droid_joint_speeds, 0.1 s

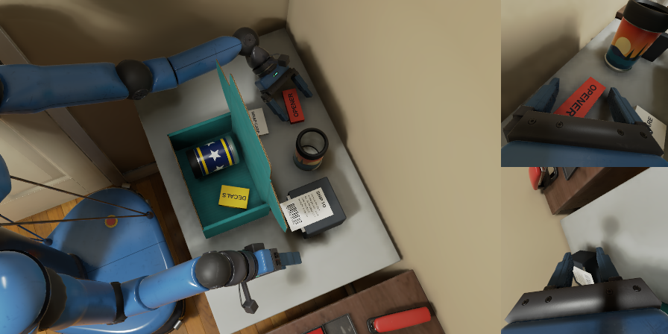R joints 11 1 131 0 -83 -90, 548 -303 105, 75 -14 -64, -63 12 -77, 44. L joints 5 47 38 60 -72 95, 758 89 25, 34 -80 -50, -92 -39 0, 91. Torso joints 557. Base. Camera 400 -407 1301, 13 28 -95, 92 -40 0

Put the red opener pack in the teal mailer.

[0.00, 0.00, 0.00, 0.00, 0.00, 0.00, 0.53, 0.00, 0.01, -0.03, 0.01, 0.01, -0.02, 0.04, 0.000, 0.000, 0.000, 0.00]
